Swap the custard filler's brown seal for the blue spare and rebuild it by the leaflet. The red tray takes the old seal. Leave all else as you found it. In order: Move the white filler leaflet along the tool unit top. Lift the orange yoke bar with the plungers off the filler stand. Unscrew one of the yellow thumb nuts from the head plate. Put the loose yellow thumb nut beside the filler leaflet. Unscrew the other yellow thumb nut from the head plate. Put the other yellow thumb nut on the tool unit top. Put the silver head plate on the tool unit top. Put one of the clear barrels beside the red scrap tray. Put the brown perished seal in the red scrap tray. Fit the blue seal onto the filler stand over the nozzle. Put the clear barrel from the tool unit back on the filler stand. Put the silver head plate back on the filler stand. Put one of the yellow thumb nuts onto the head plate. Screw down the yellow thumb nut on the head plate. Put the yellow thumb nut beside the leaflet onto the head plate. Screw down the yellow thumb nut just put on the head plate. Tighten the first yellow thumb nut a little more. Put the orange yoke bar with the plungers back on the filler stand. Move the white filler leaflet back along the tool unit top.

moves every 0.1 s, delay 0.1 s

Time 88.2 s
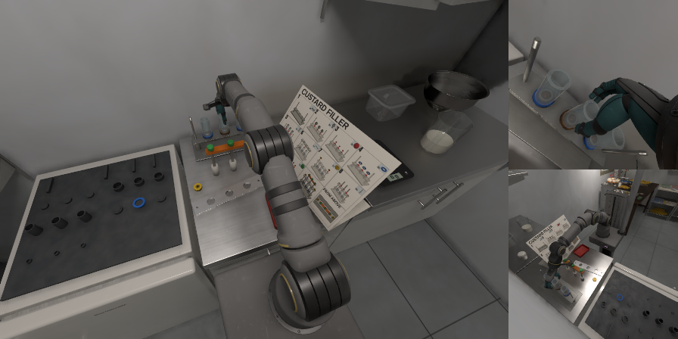C551 R472636427500600500467500594052t512507605i520572605m506572605e509581329 E481552

Rt500502500i500497500m500497500
Rt500504500i500494500m500495500
hold
Rt500504500i500495500m500495500
Rt500504500i500495500m500495500
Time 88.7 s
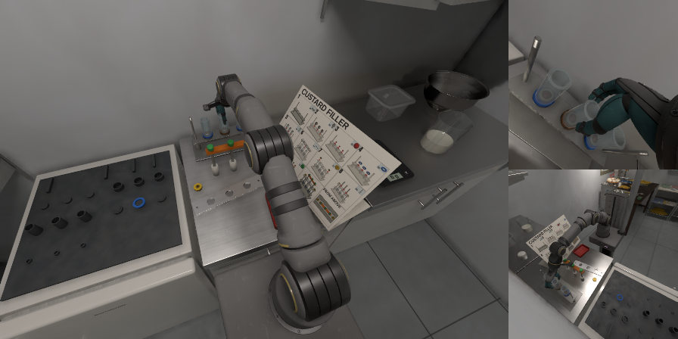C551 R472636427500600500467500594044t512510605i520566605m506567605e509581329 E481552

Rt500504500i500495500m500495500
Rt500504500i500496500m500495500
Rt500504500i500496500m500495500
Rt500505500i500496500m500495500
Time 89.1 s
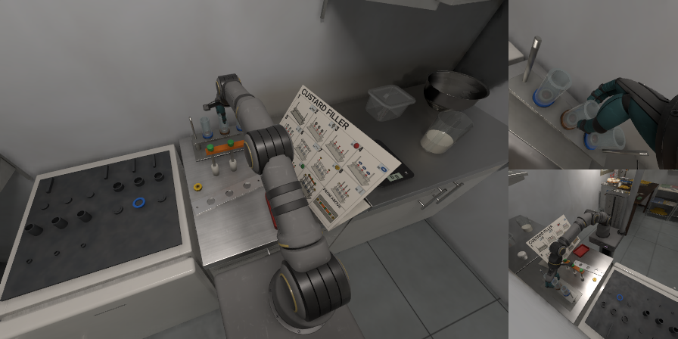C551 R472636427500600500467500594034t513514605i520561605m506561605e509581329 E481552

Rt500500499i500496500m499500500
Rt500502500i500501500m500499500
Rt500506499i500499500m500498499
R501499500t501511498i499498499m500495498
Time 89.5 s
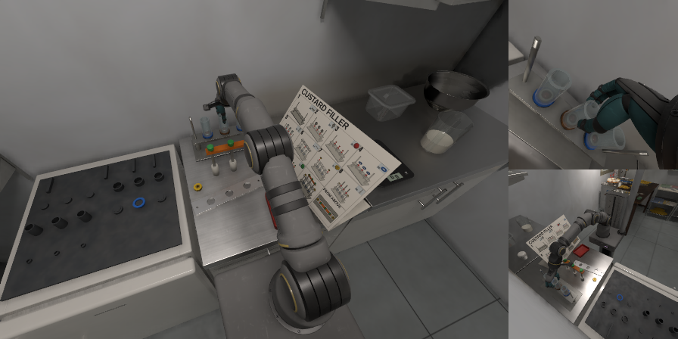C551 R472636427500600500467500594033t513514605i520559605m505560605e509581329 E481552

R501495500i499496499
R501491500m500495499
R501489500t500508499
R501490500
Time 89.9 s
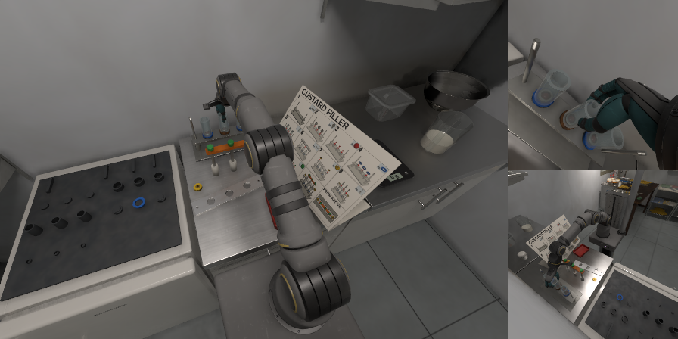C551 R472634427500600500467500594030t513517604i520559605m505560605e509580329 E481552

R501493500
hold
R500498500
hold
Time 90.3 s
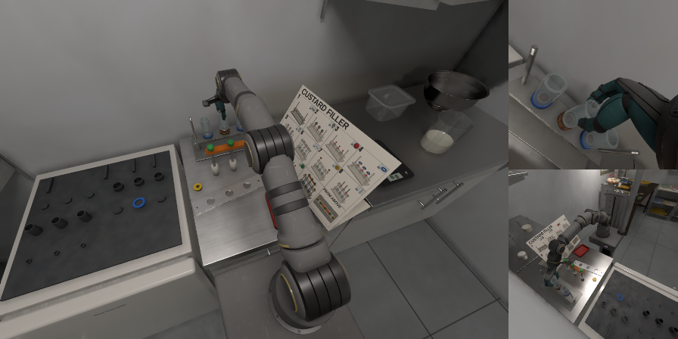C551 R472632427500600500467500594030t513517604i520559605m505560605e509580329 E481552

hold
R501489498
R502476496
R503460493
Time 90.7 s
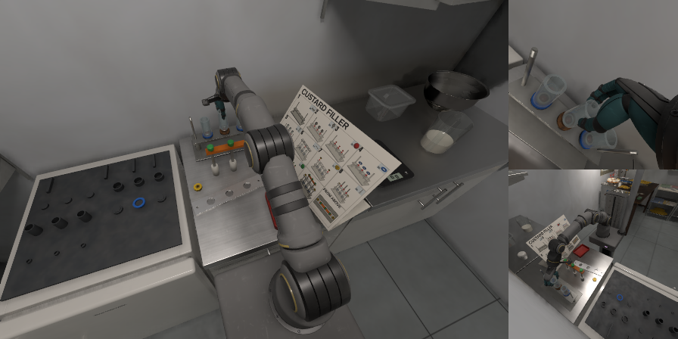C551 R472629426500600500467500594030t513517604i520559605m505560605e509579328 E481552

R505451490
R511446484500502500500
R518449477500503500500
R528464468500505500500
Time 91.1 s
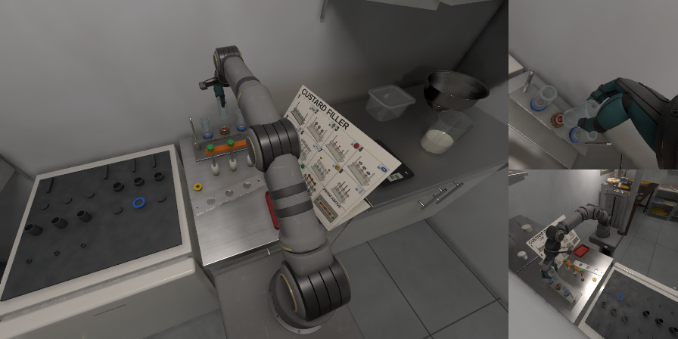C551 R475611421500600500469500595030t513517605i520559605m505560605e512570323 E481552

R537481461500506499500
R543497457500507499500t499508498
R545506456500508499500
R545512456499508499500
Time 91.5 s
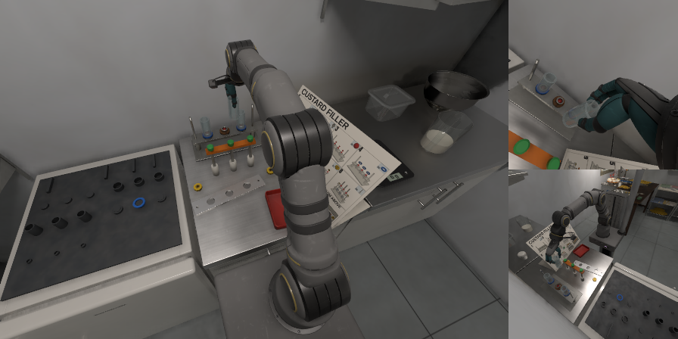C551 R489607406500600501477499597030t512517604i520559605m505560605e518554305 E481552

R545513457499508499500
R545514457499508499500
R545514457500508499500
R544515457500508499500
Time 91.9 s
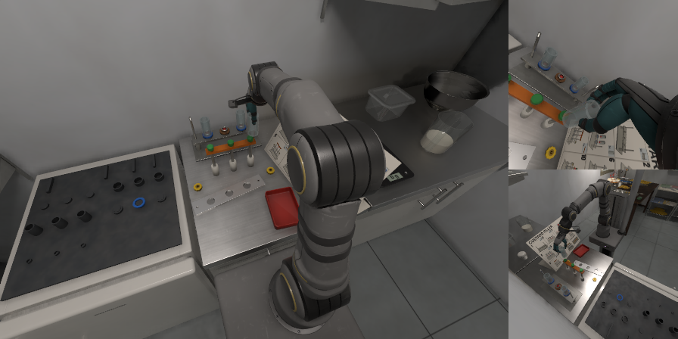C551 R505612390501600502487499599030t512517604i520559605m505560605e525547289 E481552

R543518459499508499500
R539527463499507499500
R534537469499506500500
R524547478499504500500
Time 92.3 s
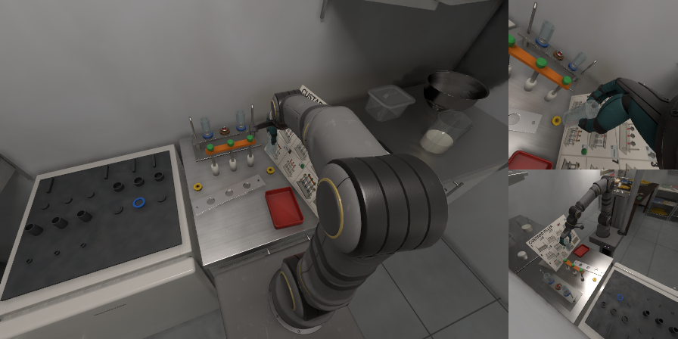C551 R519621376501600502496498600030t512517604i520559605m505560605e529545277 E481552

R515554487
R507558494499501499500
R502557498
R500550500
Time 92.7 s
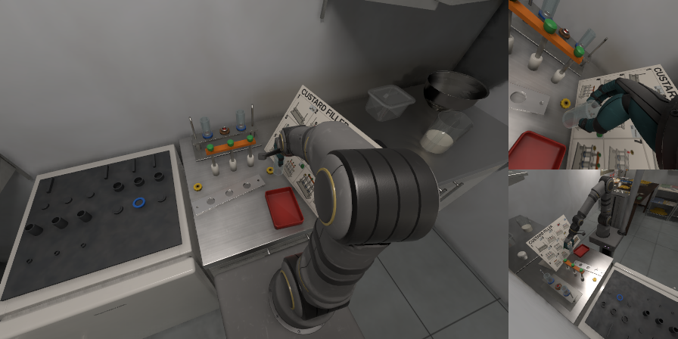C551 R523641372502600501498499600030t512517604i520559605m505560605e528546284 E481552

R500541500
R501532500t500508499i500497500m500494498
R501524500t500506500m500495499
R501515500t500502500i500499500m500498500
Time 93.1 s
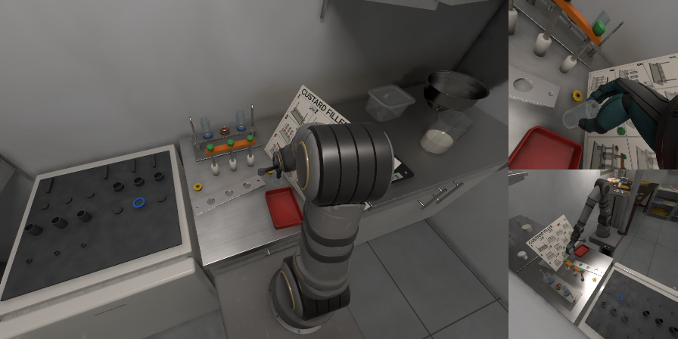C551 R523655372502600500498500600030t512516604i520559605m506560605e525548294 E481552

Rt500500499i500501500m500501500
Rt500499500i500502500m500502500
Rt500499500i500503500m500503500
R500500501t500498500i500503500m500503500
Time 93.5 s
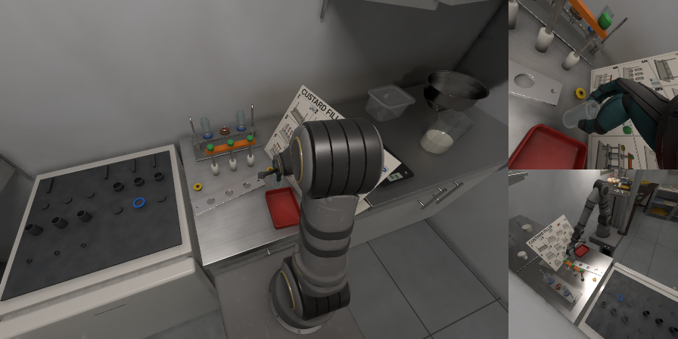C551 R523656372502600501498499600034t512514604i520560605m506562606e525549296 E481552

Rt500495500i500507500m500507500
Rt501492500i500510500m500509500
Rt501494500
hold
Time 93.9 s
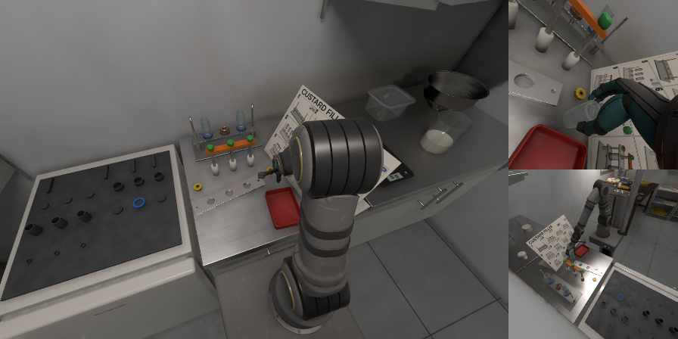C551 R523656372502600501498499600049t512508604i520570605m506570606e525549296 E481552

hold
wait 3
R500488500
R500475500
R500460501
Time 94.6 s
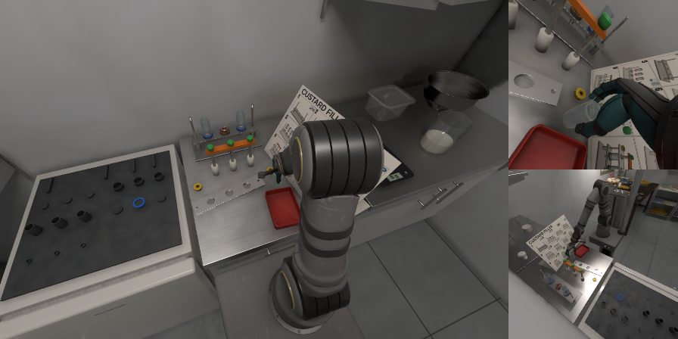C551 R523655372502600501498499600051t513507604i520571605m506572606e525549295 E481552

R500451501
R498444503
R494441507500499500500t500498500i500502500m500502499
R482450519500497500500
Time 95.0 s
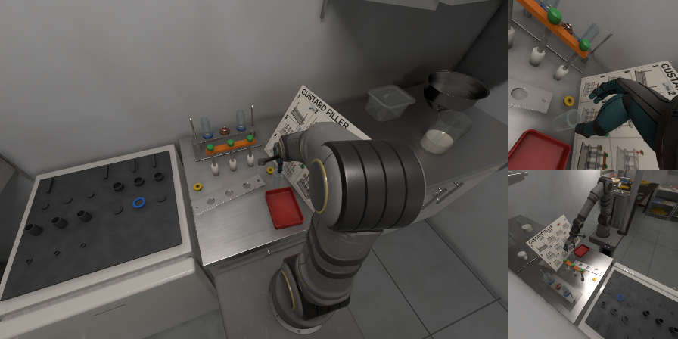C551 R522636372502600501498499600052t513507604i520571605m506572606e529546280 E481552

R470464532500495501500i500502500m500502500
R460481543499493501500
R456494547499492501500
R455502548500492500500
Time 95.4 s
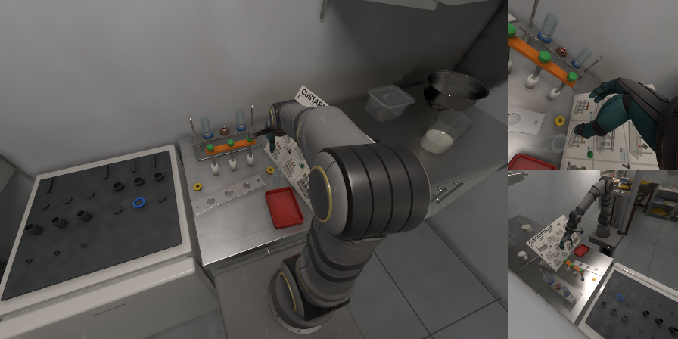C551 R514624382501600501492499600055t513506604i520573605m506574605e527546285 E481552

R455505548500492501500
R455505548501492501500
R455505548501492501500e485526547
R455505548501492501500
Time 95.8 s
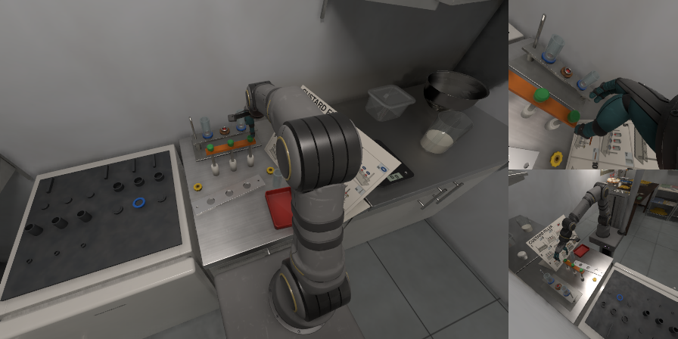C551 R497625399501600500482501598056t513505604i520573605m506574606e520552302 E481552

R456507548500492501500
R457514546500492501500
R461524543501493501500
R470537534501495501500
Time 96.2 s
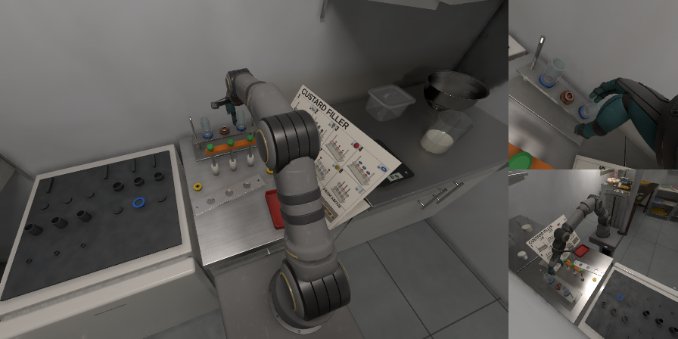C551 R479628418501600499471501596056t513505604i520573605m506574606e513570323 E481552

R479546523501497501500
R489544512501498501500
R496534505
R500520502
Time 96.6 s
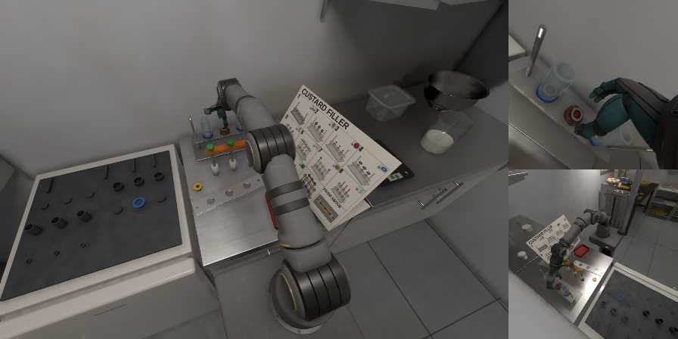C551 R472643426500600499467501594056t513505604i520573605m506574606e509582330 E481552

hold
hold
hold
hold
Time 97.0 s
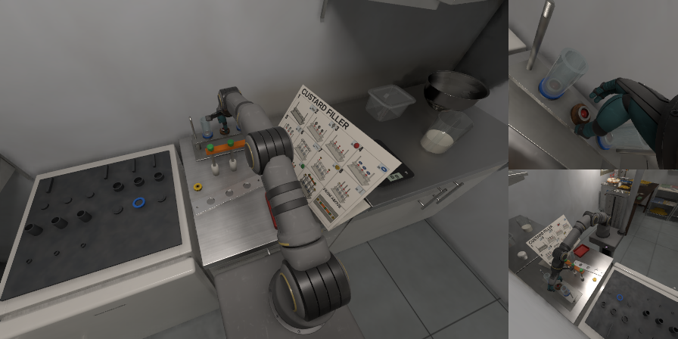C551 R472647427500600500467500594056t513505604i520573605m506574606e509583331 E481552

R501505501
R501511501
R501515501
R501513501
R501509501501500499500
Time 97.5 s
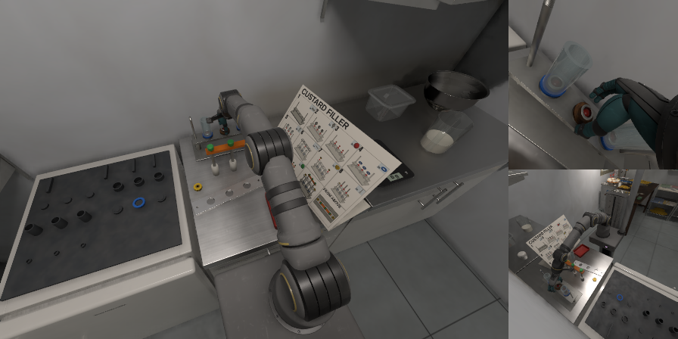C551 R472650427500600500467500594056t513505604i520573605m506574606e509585332 E481552

hold
hold
Rt500504500i500497500m500497500
Rt500506500i500495500m500495500
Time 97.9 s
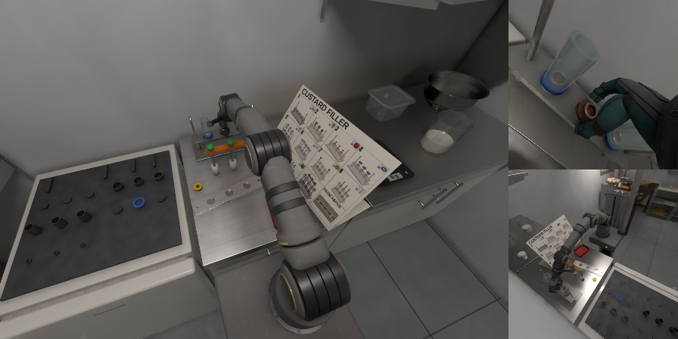C551 R472652427501600501467500594056t513506604i520573605m506574606e509585332 E481552

Rt500506500i500495500m500495500
Rt500505500i500495500m500495500
Rt500504500i500495500m500495500
Rt500499500i500495500m500495500
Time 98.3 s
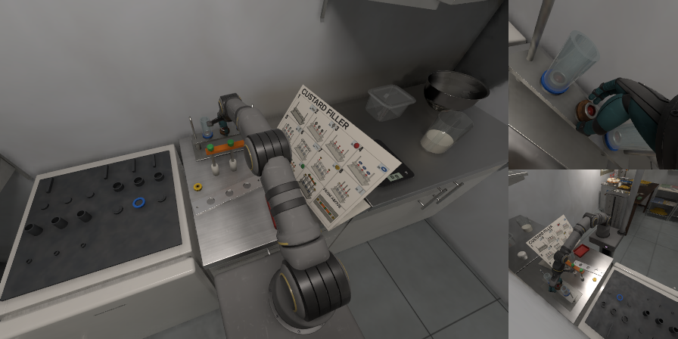C551 R472652427501600501467500594044t513511604i520567605m506568606e509585332 E481552

Ri500495500m500494500
Ri500495500m500499500
Ri500495500
Ri500495500
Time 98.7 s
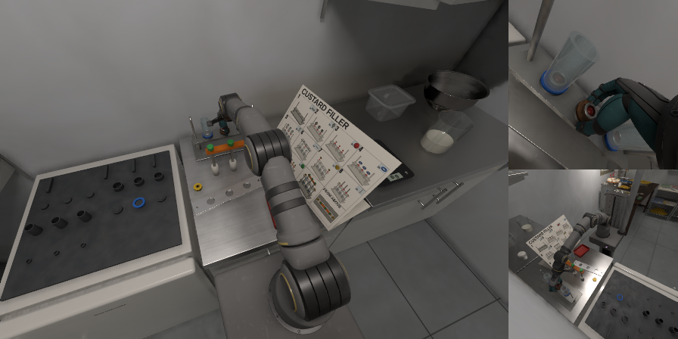C551 R472652427501600501467500594041t513510604i520561605m506565606e509585332 E481552

Rt500502500i500499500m500498499
Rt500506500i500498499m500496499
R501499499t501509500i499497499m500495499
R501494500
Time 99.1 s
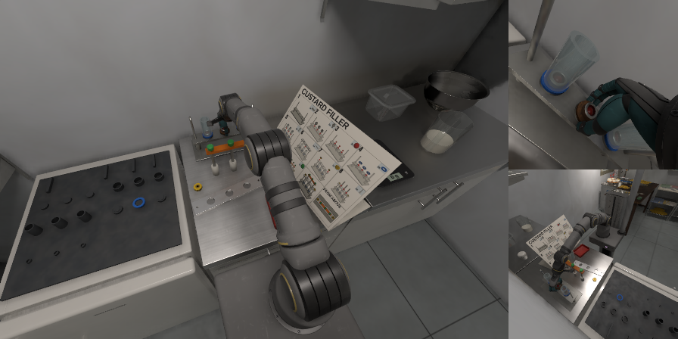C551 R472652427501600501467500594037t512511604i520561605m506562605e509585332 E481552

R500488500i499495499m500497499
R500485500i500494499
R500486500
R501490500t500507499
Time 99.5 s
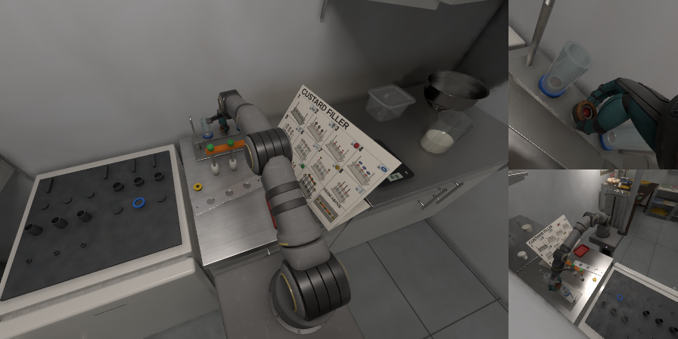C551 R472648427501600501467500594036t513512605i520560605m506561604e509584331 E481552

hold
hold
hold
R501489500
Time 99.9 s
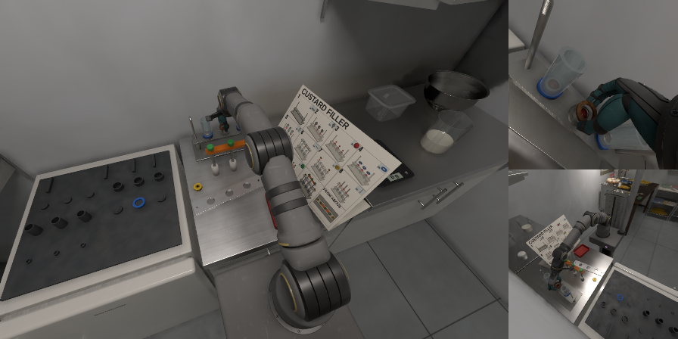C551 R472647427501600501467500594036t512512604i521560605m506561604e509583331 E481552

R501477499
R501461498
R501452497
R502444495
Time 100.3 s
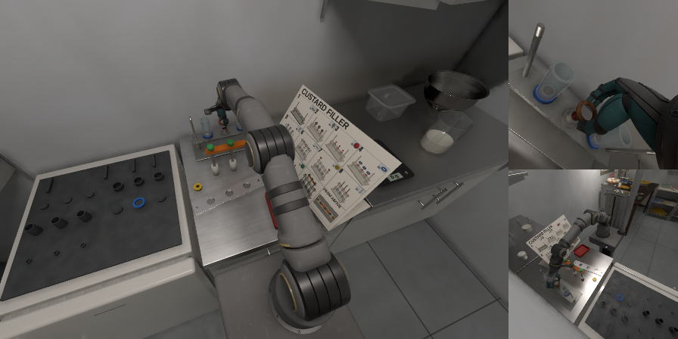C551 R472637427501600501467500594036t512512604i521560605m506561604e510581330 E481552

R504441491t502507499m500498500
R508446480
R512456468
R518474456499499500500
